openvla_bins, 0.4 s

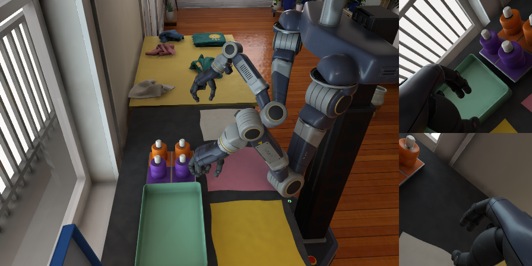R 19 -149 1344, 0 80 60, -100 4 -4, 40, tips 15 19 124, 24 74 125, 6 74 125, -10 40 66, -22 39 60. L 24 124 984, 0 80 60, 99 9 -12, 40, tips 15 -19 124, 23 -74 125, 6 -75 125, -10 -40 66, -21 -39 60. Base. Camera 848, 0 -80 -60

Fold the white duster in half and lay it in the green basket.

130 127 129 128 128 128 106 128 128 128 128 128 128 128 128 128 128 128 128 128 128 128 130 126 129 128 128 128 106 128 128 128 128 128 128 128 128 128 128 128 128 128 128 128 77 68 127
